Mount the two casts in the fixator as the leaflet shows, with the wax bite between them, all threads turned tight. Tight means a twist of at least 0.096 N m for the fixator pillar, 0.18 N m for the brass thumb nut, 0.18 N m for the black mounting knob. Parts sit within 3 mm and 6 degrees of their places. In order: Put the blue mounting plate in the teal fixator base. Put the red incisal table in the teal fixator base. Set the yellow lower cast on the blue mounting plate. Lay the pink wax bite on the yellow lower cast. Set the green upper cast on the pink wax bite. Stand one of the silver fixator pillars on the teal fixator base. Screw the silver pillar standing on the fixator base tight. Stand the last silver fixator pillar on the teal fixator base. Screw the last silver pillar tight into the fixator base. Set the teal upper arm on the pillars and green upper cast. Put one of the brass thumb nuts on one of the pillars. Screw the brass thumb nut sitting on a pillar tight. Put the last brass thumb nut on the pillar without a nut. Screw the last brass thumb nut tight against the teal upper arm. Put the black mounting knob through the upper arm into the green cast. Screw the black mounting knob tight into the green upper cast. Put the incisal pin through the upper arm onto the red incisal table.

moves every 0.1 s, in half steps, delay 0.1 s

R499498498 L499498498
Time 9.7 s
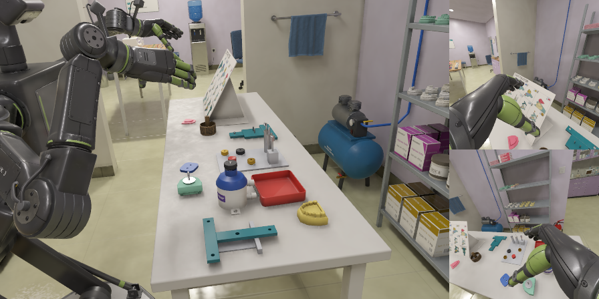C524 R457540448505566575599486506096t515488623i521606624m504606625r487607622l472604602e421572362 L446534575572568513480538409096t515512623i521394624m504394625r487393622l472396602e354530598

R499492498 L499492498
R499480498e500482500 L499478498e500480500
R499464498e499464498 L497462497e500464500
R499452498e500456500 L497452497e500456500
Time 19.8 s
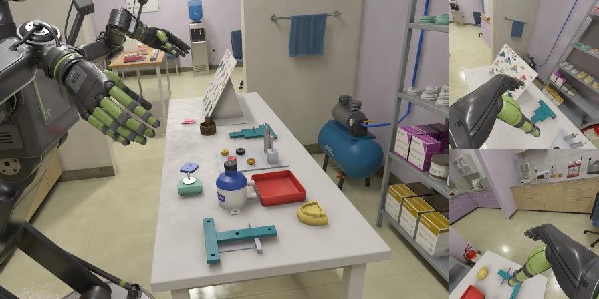C524 R460541386573564522529500404096t515488623i521606624m504606625r487607622l472604602e385538337 L453541556575564483478500403096t515512623i521394624m504394625r487393622l472396602e375537600

hold
hold
hold
R497496500
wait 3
Lm500502500
Li498500500m500519499r500511501l500502501
Li496500500m500544485r500542494l502524507
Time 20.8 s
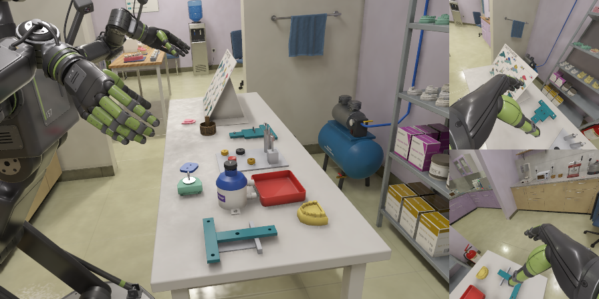C524 R459541386573564522530500404096t515488623i521606624m504606625r487607622l472604602e385538337 L453541556575564483478500403096t515512623i521394624m504394625r487393622l472396602e375537600

Li495500500m502554462r502563467l506554496
Lm502540457r503550448l507560468
Li498500500m502517470l505537455
Ll501510465
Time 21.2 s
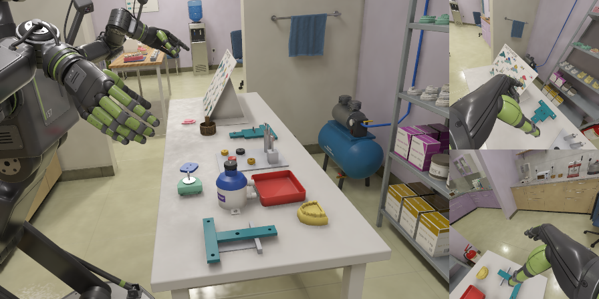C524 R459541386573564522530500404096t515488623i521606624m504606625r487607622l472604602e385538337 L453541556575564483478500403073t515512623i516395624m505452590r489457590l477451597e375537600

Lm500501494l500500486
Lt500499500i500501500m500500495r500499495l500499495
L501504494501504502500t500488501i500511501l500499497
L502514486502512506500t500485501i500513501
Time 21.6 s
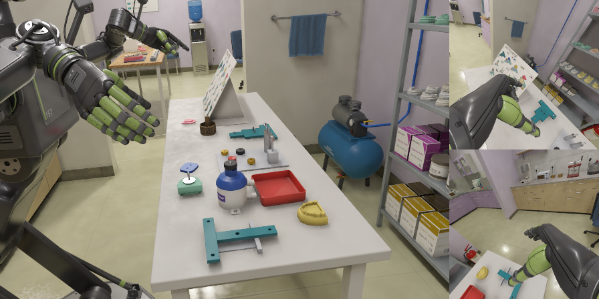C524 R459541386573564522530500404096t515488623i521606624m504606625r487607622l472604602e385538337 L453541556575564483478500403071t515512623i515395624m506457576r490461569l479462562e375537600

L501526476503520510500t500487499i500515495
L504534466506528513500t500489493i500514487
L506540462507532515500t500488485i500510487
L506542459507534515500t500491486i500503492
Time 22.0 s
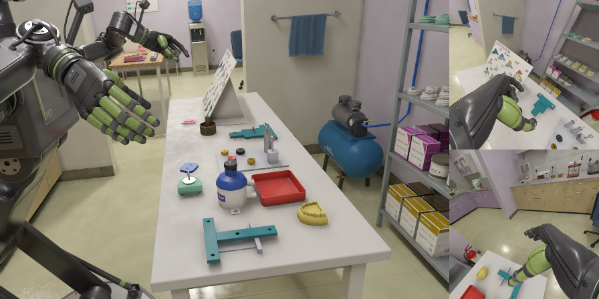C524 R459541386573564522530500404096t515488623i521606624m504606625r487607622l472604602e385538337 L453546551567570474464500407043t515494622i515416619m506457574r490460566l478461560e374537601

L506542459508532514500t500496496i500502499
L506542459508532514500t500491499i501511495m500500498r500500498l501500498
L507542458508534514500t500500498i500501497m500500501r499500500l501500500
L507542458510534512500m500500501r500500501
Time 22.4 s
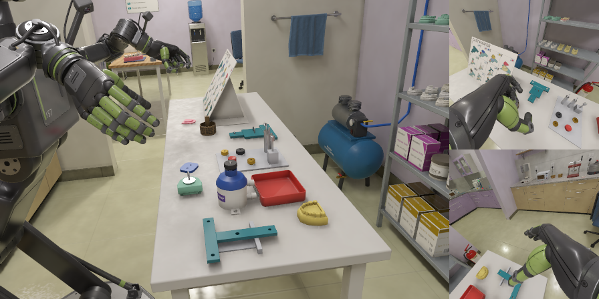C524 R459541386573564522530500404096t515488623i521606624m504606625r487607622l472604602e385538337 L454557542551578464442500419029t515484612i516423611m506457574r490460566l478461559e375539600

L506540459512532511500r500500501
L506540459513532510500
L506542457513532510500
L506542457513532510500
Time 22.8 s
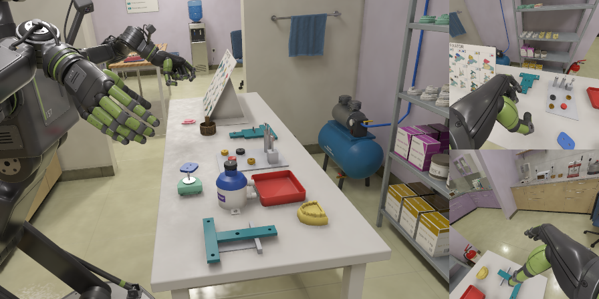C524 R459541386573564522530500404096t515488623i521606624m504606625r487607622l472604602e385538337 L455567532533586460423500436031t515485608i516421609m506457574r490460566l479461560e381541599

L506542457515534509500
L506542457516534507500
L505542455515532506500
L503542456515532506500
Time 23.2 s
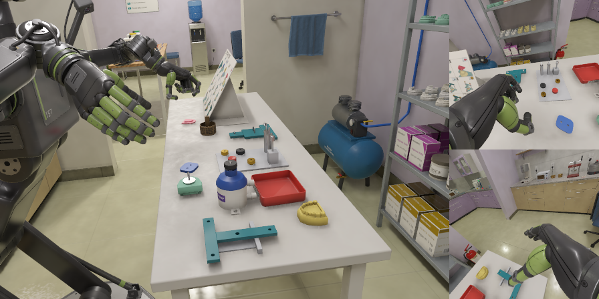C524 R460541386573564522530500404096t515488623i521606624m504606625r487607622l472604602e385538337 L457577522517592464409500458032t515485608i516421609m506457574r490460566l479461560e389544596

L503542456517532505500
L505542455515532503500
L503540456515532503500e541510475
Re497494500 L503542456517532502500e541508475
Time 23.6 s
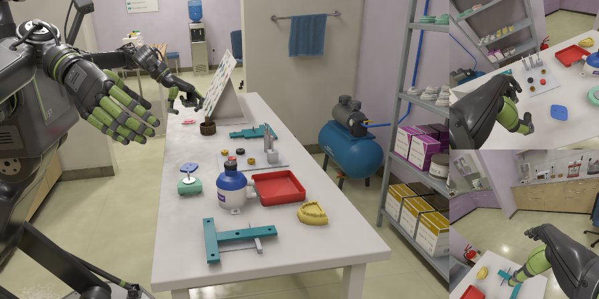C524 R460541386573564522529500404096t515488623i521606624m504606625r487607622l472604602e385538337 L457587512505596473402500482032t515485608i516421609m506457574r490460566l479461560e398548591

L503542456517532499500
L503542456516532497500
L503542456516532497500
L501542456516532497500
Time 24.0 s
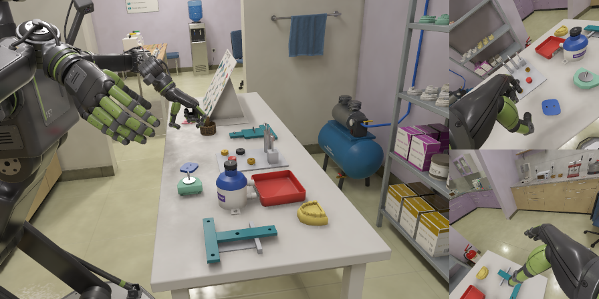C524 R460541386573564522530500404096t515488623i521606624m504606625r487607622l472604602e385537337 L458597503499599485400500508032t515485608i516421609m506457574r490460566l479461560e408551585

L502544458516532497500
L501548463516532495500
L500550474512524496500
L500548490504512499500
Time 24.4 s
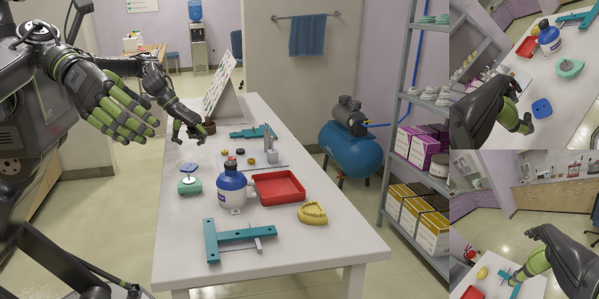C524 R460541386573564522530500404096t515488623i521606624m504606625r487607622l472604602e385537337 L459608494499600498405499532032t515485608i516421609m506457574r490460566l479461560e415555577

L498534501
L497514503499500498500
Le501494502
hold
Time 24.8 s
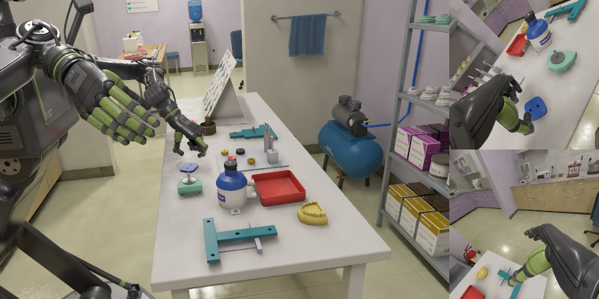C524 R460541386573564522530500404096t515488623i521606624m504606625r487607622l472604602e385537337 L459615493499600500407499538032t515485608i516421609m506457574r490460566l479461560e415559576

R498498501
hold
hold
hold
L498498504
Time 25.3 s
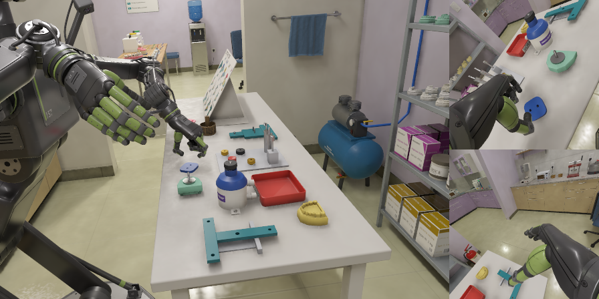C524 R460541386573564522530500404096t515488623i521606624m504606625r487607622l472604602e385538337 L459615493500600500407500537032t515485608i516421609m506457574r490460566l479461560e416558576

L499498506
hold
hold
L498500501
L494510499
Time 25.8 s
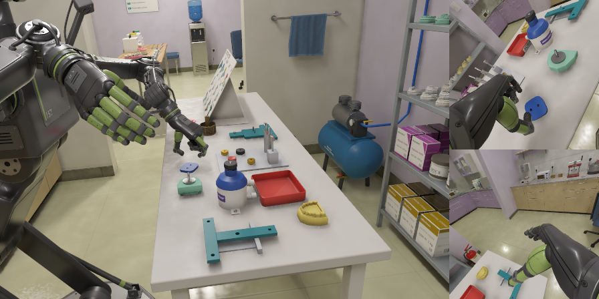C524 R460541386573564522530500404096t515488623i521606624m504606625r487607622l472604602e385538337 L459615493500600500407500537032t515485608i516421609m506457574r490460566l479461560e415558576

L490522500500498500500
L488532502
L489540499502498499500
L493536501
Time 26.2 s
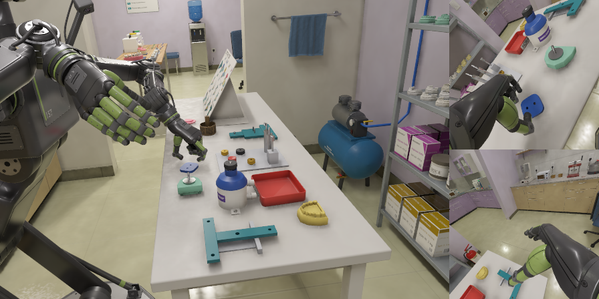C524 R460541386573564523530500404096t515488623i521606624m504606625r487607622l472604602e385538337 L458620493499600500407499537032t515485608i516421609m506457574r490460566l479461560e415561576

L496526501
L498514501
hold
hold
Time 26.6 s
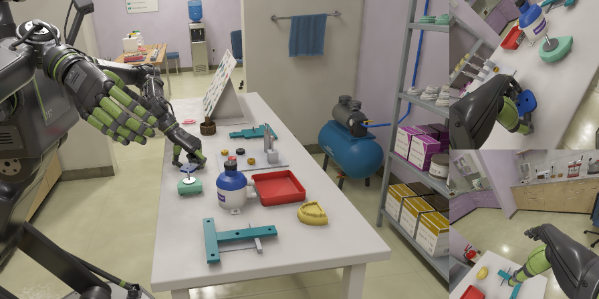C524 R460541386573564522530500404096t515488623i521606624m504606625r487607622l472604602e385538337 L457626493500600501407500536032t515485608i516421609m506457574r490460566l479461560e414564575

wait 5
L498498501
hold
hold
Lt501495498i501505499
hold
hold
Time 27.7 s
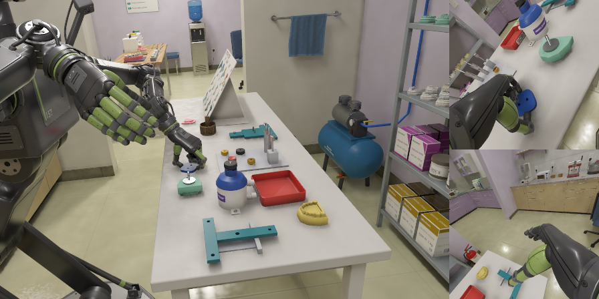C524 R460541386573564523530500404096t515488623i521606624m504606625r487607622l472604602e385538337 L457626493500600501407500536028t516483607i516423608m506457574r490460566l479461560e414564575

Li500501499
Lt500497500i500504499m500500498r500500498l500500499
Lt500494499i501506498m500500497r500500497l500500497
Li501507498m500500497r500500497
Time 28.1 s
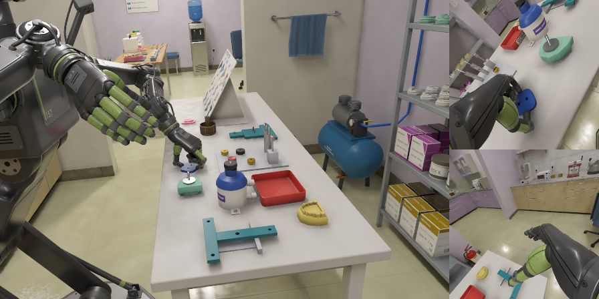C524 R460541386573564523530500404096t515488623i521606624m504606625r487607622l472604602e385538337 L457626493500600501407500536026t516482607i516425608m506457573r490460565l479461559e414564575

L498500501t500493498m500500497r500500497l501500497
Lm500500497r500500497
Lm500500497r500500497l501499498
Lm500500497r500500497l500500498
hold
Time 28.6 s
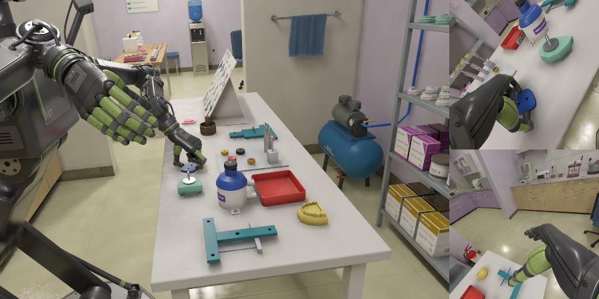C524 R460541386573564522530500404096t515488623i521606624m504606625r487607622l472604602e385538337 L457626493500600501407500536025t516481606i516425607m506456568r490460561l479460555e414565575

Lm500500497r500499497l500500498
hold
Lt501494499m500500497l500499498
hold
Lm500499498r499499499l500499499
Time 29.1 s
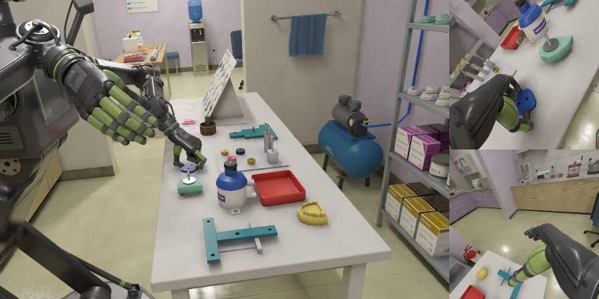C524 R460541386573564522530500404096t515488623i521606624m504606625r487607622l472604602e385538337 L457626493500600501407500536025t516481607i516425607m506456564r490459557l479459552e414565575

L497492503
L497482503
L500472503r500498499l500499499
L502462506499498498500
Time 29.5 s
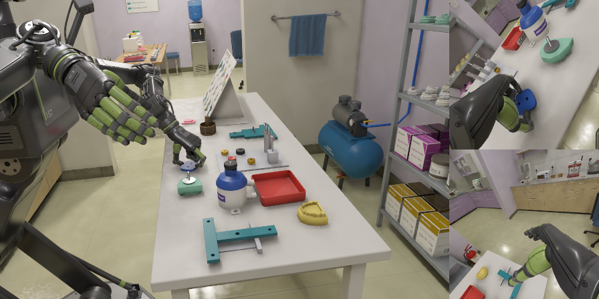C524 R460541386573564522530500404096t515488623i521606624m504606625r487607622l472604602e385538337 L457624493500600501407500536026t516481607i516425607m506455563r490458557l478459551e414564575

L515458522499494498500
L535458544498490501500
L549460561498486501500
L556464570500484500500
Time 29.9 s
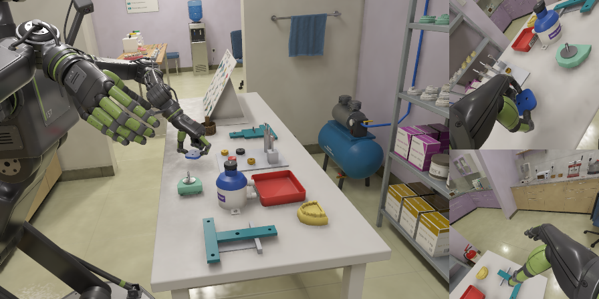C524 R460541386573564523530500404096t515488623i521606624m504606625r487607622l472604602e385538337 L463615499500600500405500531026t516481607i516425607m506455563r490457556l478458551e413559578

L559468573500484500500e487470518
L562474574500484500500e488472517
L563480575500484500500
L563486575500484500500
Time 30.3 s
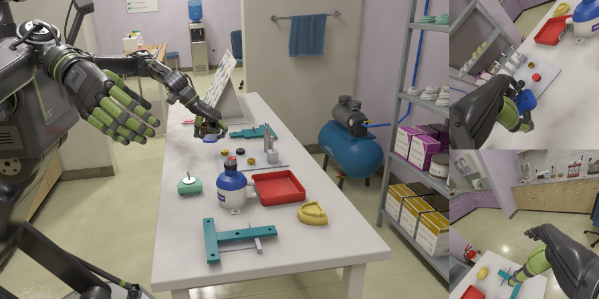C524 R460541386573564522530500404096t515488623i521606624m504606625r487607622l472604602e385538337 L477610515500600500402499519026t516481607i516425607m506455563r490457556l478458551e410553583

L563490578500484497500
L561496576500484497500
L563498575500484500500
L563498575500484500500
